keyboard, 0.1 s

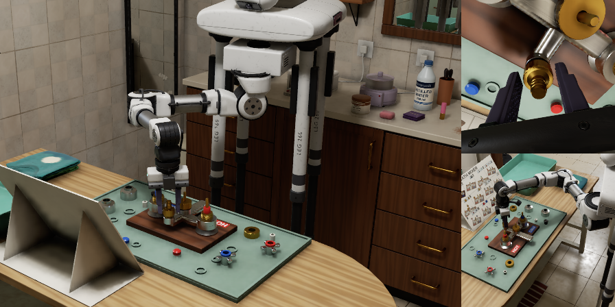R -150 836 1696, 2 100 0, 99 -2 17, 39. Base. Camera 935, 1 36 93, 100 -3 0

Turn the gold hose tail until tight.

> x20
